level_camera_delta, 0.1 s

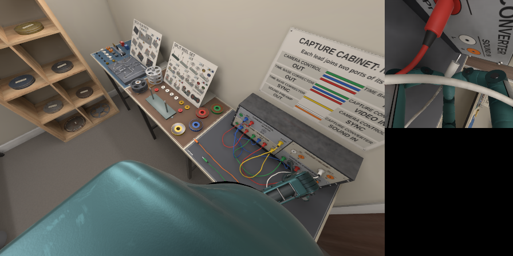R 545 713 115, 77 62 -14, 46 -69 -56, 4, tips 0 -15 136, 9 5 135, -4 2 135. Base. Camera 1614, 0 84 55, 100 0 0

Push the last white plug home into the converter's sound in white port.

R503500504500499500496t500505497i494497496m506497496
